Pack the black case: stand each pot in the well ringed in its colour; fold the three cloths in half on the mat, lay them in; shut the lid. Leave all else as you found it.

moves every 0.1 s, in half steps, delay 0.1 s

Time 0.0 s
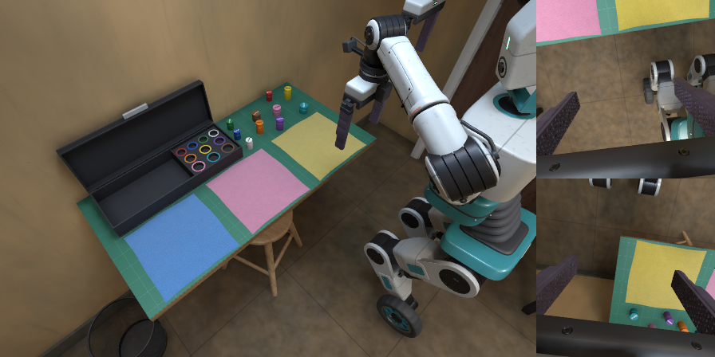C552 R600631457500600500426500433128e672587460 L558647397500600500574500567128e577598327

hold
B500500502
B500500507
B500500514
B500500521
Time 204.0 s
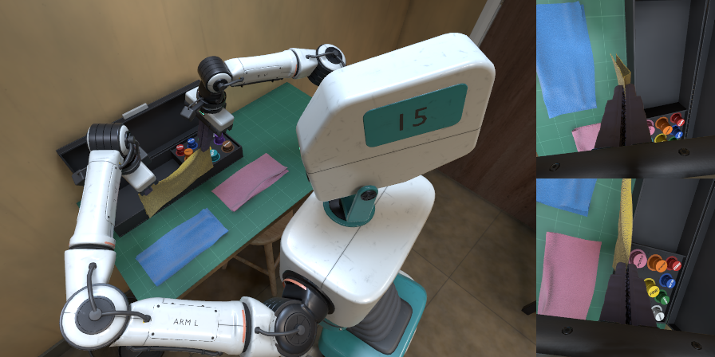C552 R452668404472595509429473565002e537619430 L419668368488595528429472565002e438623277

R441500476507510508500 L427498489507510508500
R438500492507508508500 L427500502507508508500
R437500509507506508500 L429500516507506508500
R441500526507504508500 L437500532507504508500
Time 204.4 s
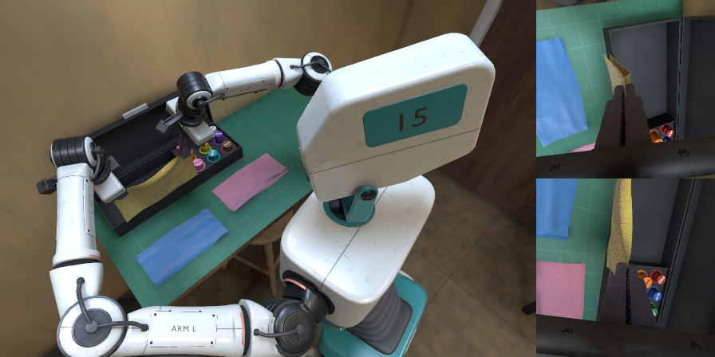C552 R439668399467593517436465568002e527619420 L403668365485593534436465568002e437626275

R447500542507502508500 L443502543507502508500
R449504549509500508500 L449504549509500508500
R452510550509500508500 L452510552509500508500
R453520548509500508500 L454518552510500509500
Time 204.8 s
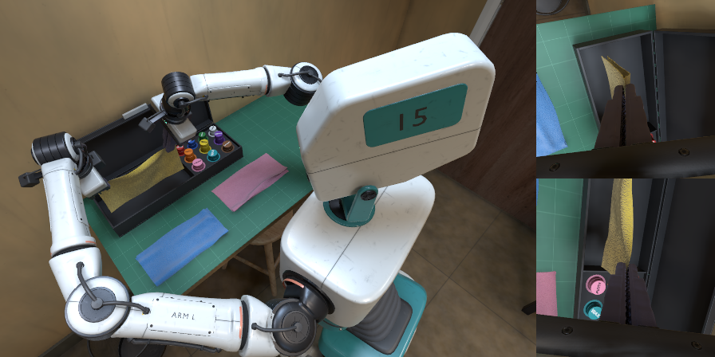C552 R427668407463590522439458567002e522622414 L390668374482590539439459568002e436628283

R457528548507500508500 L457526548507500508500
R462532543507500508500 L461532541507498508500
R466534537507500508500 L466536537507498508500
R472534529506500506500 L472534529506500506500
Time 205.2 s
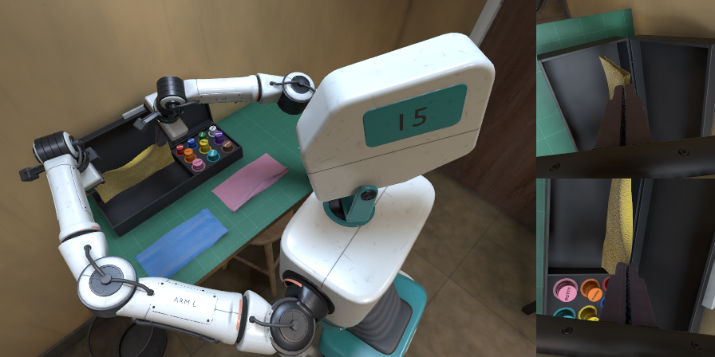C552 R418673416459587527441453565002e518627412 L382673383478588543441453566002e435632293

R477532525506500504500 L477530525506500504500
R483526518506500504500 L484526520506500504500
R486520515504500505500 L486522515
R489514512 L489516510503500503500
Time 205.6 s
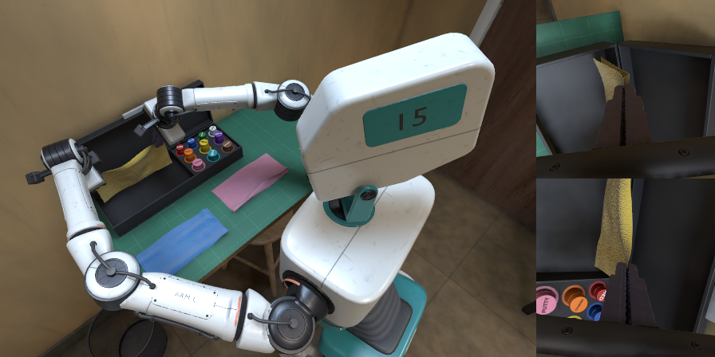C552 R412681422456584531443447563002e516632412 L376681390474584547443447563002e435636296

R492510509 L492510509
R497504503503500501500
hold
R500500500
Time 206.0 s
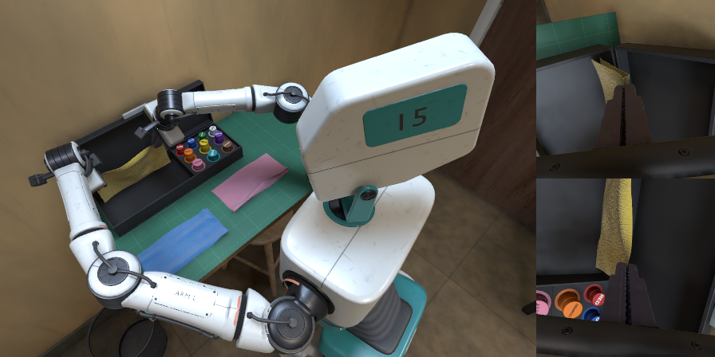C552 R410683424455583532444446562002e515634412 L374683392473583548444446562002e434638298

hold
hold
hold
hold
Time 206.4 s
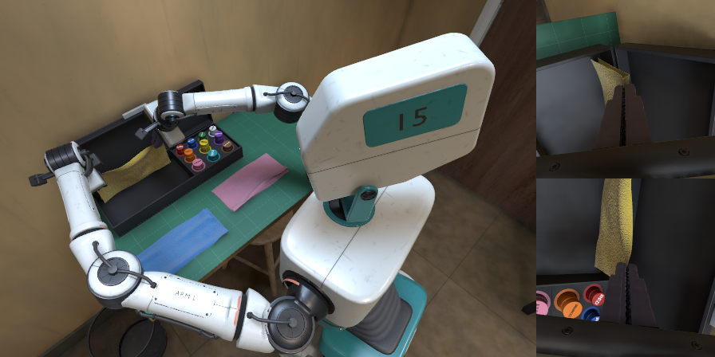C552 R410683424454583532444445562002e515634412 L374683392473583548444446562002e434638298

hold
hold
hold
hold
R502512499497500499500 L502514499499500498500
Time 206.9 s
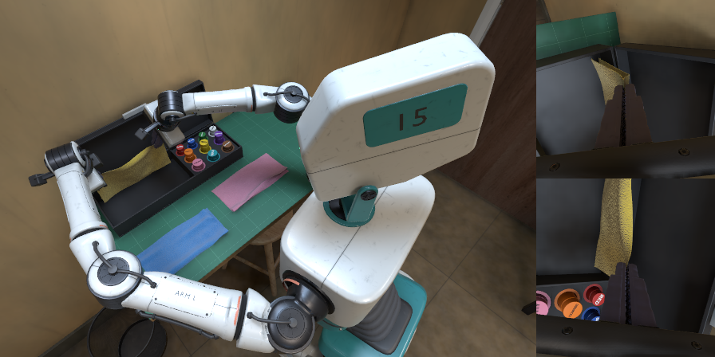C552 R410683424454583532444445562002e515634412 L374683392473583548444446562002e434638298

R503526497497500497500 L503526497497500497500
R504530494494500496500 L504530494494500496500
R509528489494500494500 L509526490494500494500e501498504
R514526485491500492500 L514526485493500492500
